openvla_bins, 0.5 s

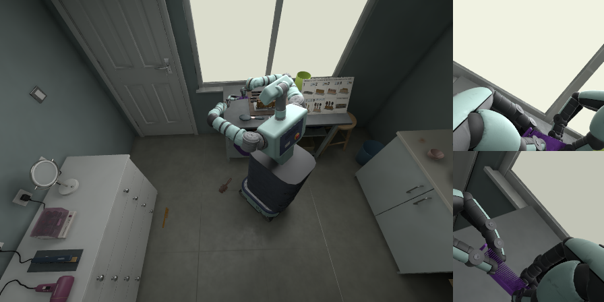R 144 -458 1601, -5 66 75, -24 -74 63, 0, tips 12 34 104, 18 45 105, 4 46 105. L 98 -450 1593, 96 -15 22, 26 77 -59, 0, tips 13 -35 105, 17 -45 105, 4 -46 105. Base. Camera 1996, -4 -57 -82

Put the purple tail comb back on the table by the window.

128 128 128 128 128 128 0 128 128 128 128 128 128 128 128 128 128 128 128 128 128 128 20 127 136 129 128 121 129 128 124 129 128 128 128
